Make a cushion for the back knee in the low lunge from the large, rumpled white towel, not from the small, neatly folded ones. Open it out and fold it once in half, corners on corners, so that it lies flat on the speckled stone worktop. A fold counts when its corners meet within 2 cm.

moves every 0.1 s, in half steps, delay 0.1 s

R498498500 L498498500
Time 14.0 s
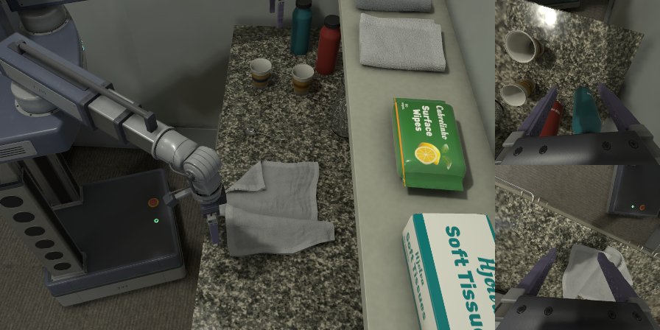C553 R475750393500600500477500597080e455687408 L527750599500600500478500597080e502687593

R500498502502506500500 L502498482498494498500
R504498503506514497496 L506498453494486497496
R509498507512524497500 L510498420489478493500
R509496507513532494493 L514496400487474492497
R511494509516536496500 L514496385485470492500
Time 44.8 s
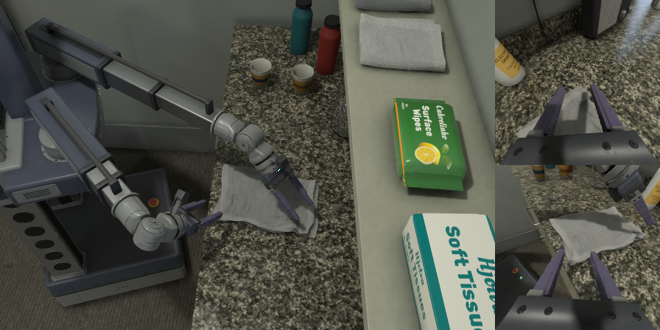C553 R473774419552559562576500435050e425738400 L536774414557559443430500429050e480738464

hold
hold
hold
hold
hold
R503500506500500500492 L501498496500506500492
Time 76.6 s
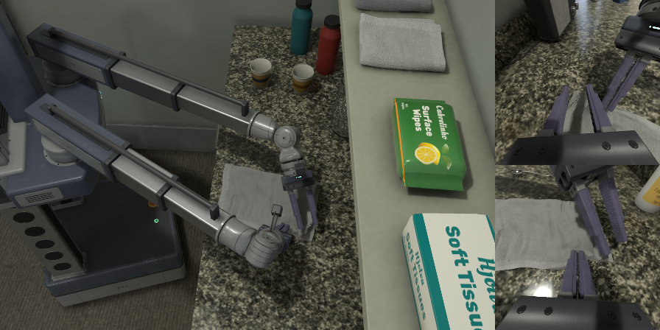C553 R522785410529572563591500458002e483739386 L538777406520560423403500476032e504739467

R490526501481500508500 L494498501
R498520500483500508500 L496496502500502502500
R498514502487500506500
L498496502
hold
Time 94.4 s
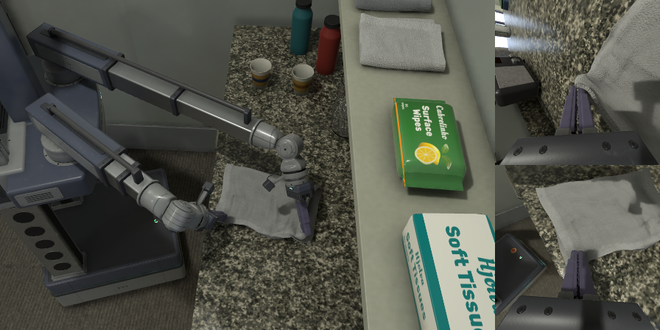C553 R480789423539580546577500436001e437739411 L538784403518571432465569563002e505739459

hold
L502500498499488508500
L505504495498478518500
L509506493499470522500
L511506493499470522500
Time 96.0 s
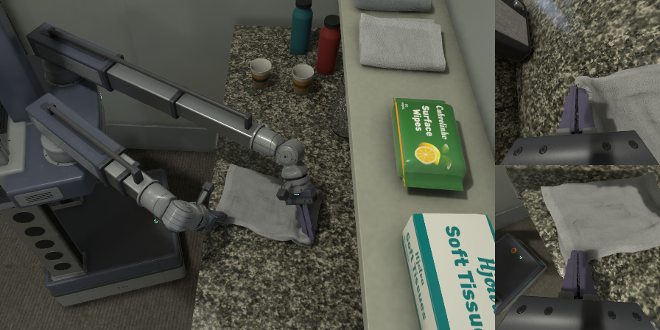C553 R480789423539580546577500436001e437739411 L541786401522574437416547526002e506739454

L504494503498496498500
L506494503
L507494507498496500500
L511496511498496500500
L516494516498494500500
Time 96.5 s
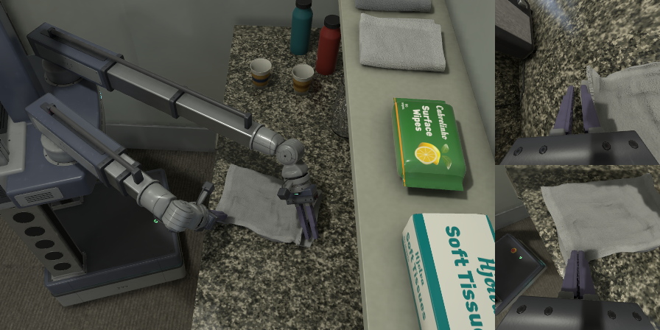C553 R480789423539580546577500436001e437739411 L542785402524573436416548523012e506739455

L521492522496492499500
L521490526496490499500
L521484526491486495500
L517478526489484493500
L509466525483484492500
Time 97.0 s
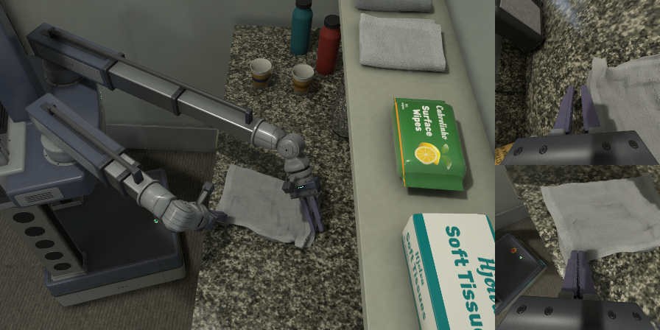C553 R480789423539580546577500436001e437739411 L547783407532569435415551513012e505739460

L505462524481486490500
L502470516485490492500
L501484508
hold
hold
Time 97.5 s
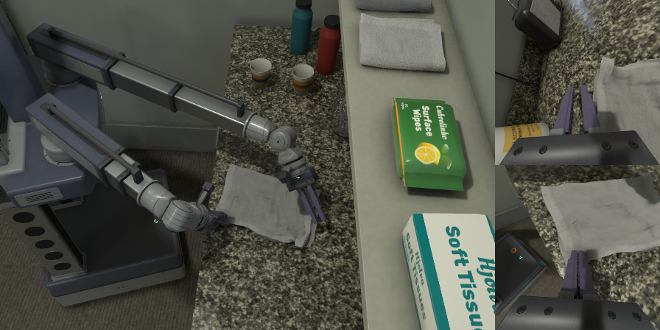C553 R480789423539580546577500436001e437739411 L547778410540561432417556502012e501739465

R500490502501498496500 L493496509496496502497
R500482500507494489506 L484494518493492507496
R500470496510488481500 L475492529489486511500
R499462492511484474507 L468490534488482514497
R500460486506480469500 L462490537486478516500
R504460481504476467508 L458490535486478516500
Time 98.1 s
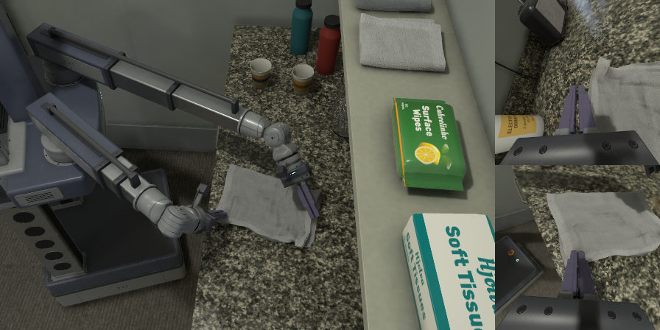C553 R480784422545571554581493442008e434739406 L543777415542560431414550490004e493739471

R507468477498474468500 L455494530486478518500
R511474472492472471504 L455496524486480518500
R516482470488470471500 L458498515488482516500
R522486465486470471503 L461498513490484513500
R528488462485470474500 L465498510491486511500
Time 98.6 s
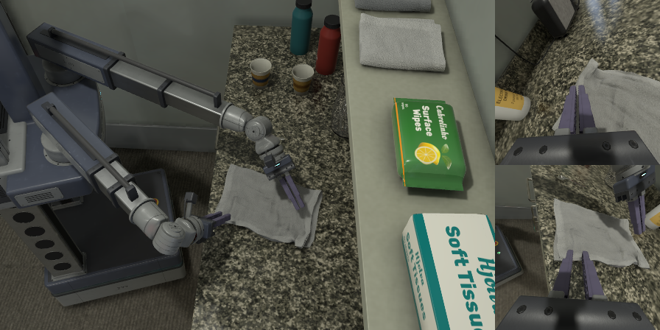C553 R482778416548562562587470462020e436739395 L533776420545558432411535471004e482739476

R532490462485470474504 L467498510493488511500
R534490462485470474500 L467498508493488511500
R536492461485470474500 L466500506493488511500
R536492461485470474500 L468498504493488509500
R536494461485470474505 L468498504493490509500
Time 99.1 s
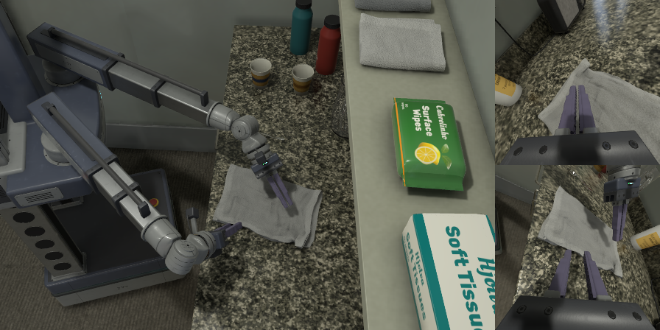C553 R490777406546560566585448488024e446739383 L525776422547559434412525460004e473739477

R536494463485470474500 L470498504495490509500
R536494465485470474500 L470500504495490509500
R538494467487470473500 L472498501495490509500
R537494469487470473500 L472498501495490509500
R537496473485468474500 L471498497495490509500
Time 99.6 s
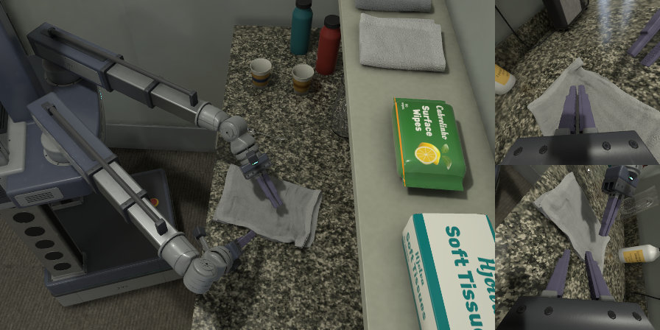C553 R499776397542558570571431515029e457739372 L518776422548559435414517452004e466739477

R536498477485468474500 L473500497495490507500
R536500481485470476500 L475500495495492507500
R536500481485470476500 L475500495497492506500
R536500483485470476500 L475502493497490506500
R538500485487468475500 L475502491497490508500
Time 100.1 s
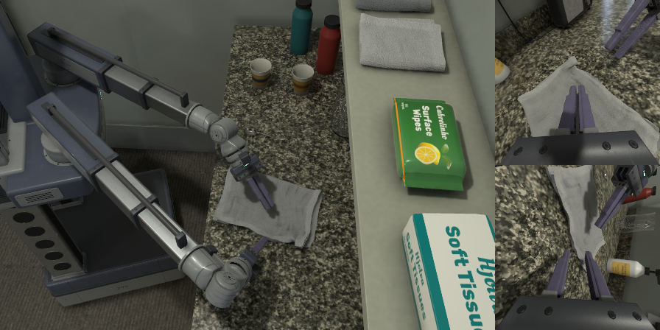C553 R507776392536559572549422540029e469739365 L512777421549560437417510445004e460739475

R539502487487468475500 L477502491497490508500
R539502487485468476500 L477504493497492508500
R539504487485468476500 L477504493499492508500
R541504487487468475500 L477504491499492508500
R543504491487466475500 L479506491499492508500
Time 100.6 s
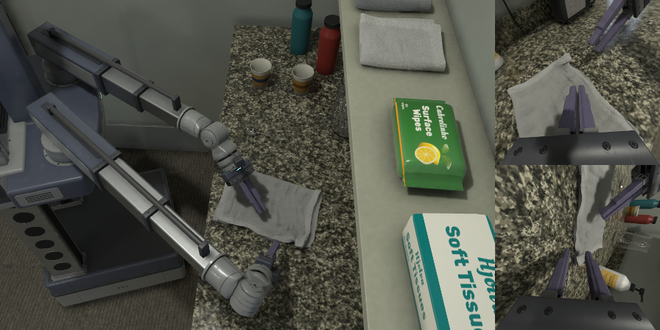C553 R517778388528561574520421558029e482739360 L506778419550562440421504439004e455739472

R539506491487468477500 L483506492501492508500
R526504497490478485500 L487504496
hold
hold
hold
